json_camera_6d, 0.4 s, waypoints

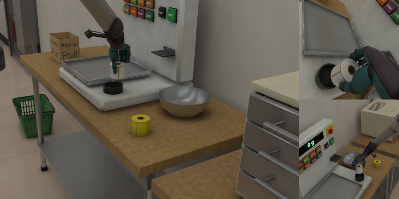R -138 -139 1503, -1 87 49, 10 -49 87, 61, tips 16 10 125, 21 86 125, 4 87 125, -13 81 122, -27 82 110. Camera 1474, 2 -93 -38
{"arm": {"position": [-0.138, -0.139, 1.503], "rotation": [-0.995, -0.057, 0.083, 0.100, -0.487, 0.868], "gripper": 0.061, "thumb": [0.016, 0.010, 0.125], "index": [0.021, 0.086, 0.125], "middle": [0.004, 0.087, 0.125], "ring": [-0.013, 0.081, 0.122], "little": [-0.027, 0.082, 0.110]}}

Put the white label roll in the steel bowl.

{"arm": {"position": [0.028, -0.132, 1.465], "rotation": [-0.842, -0.221, 0.492, 0.538, -0.419, 0.732], "gripper": 0.047, "thumb": [0.016, 0.040, 0.119], "index": [0.020, 0.069, 0.123], "middle": [0.004, 0.077, 0.123], "ring": [-0.012, 0.078, 0.122], "little": [-0.027, 0.082, 0.110]}}
